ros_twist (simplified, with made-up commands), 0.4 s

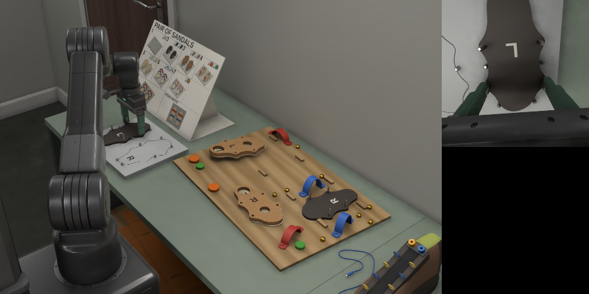R 494 553 39, 0 0 -100, -2 100 0, 88. Base. Camera -298 -968 1071, 50 66 -55, 79 -61 -1

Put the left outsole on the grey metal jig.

twist: {linear: {x: 0.000, y: 0.000, z: 0.000}, angular: {x: 0.00, y: 0.00, z: 0.00}}
gripper: {position: 0.101}
cmd_vel: {linear: {x: 0.000, y: 0.000}, angular: {z: 0.000}}
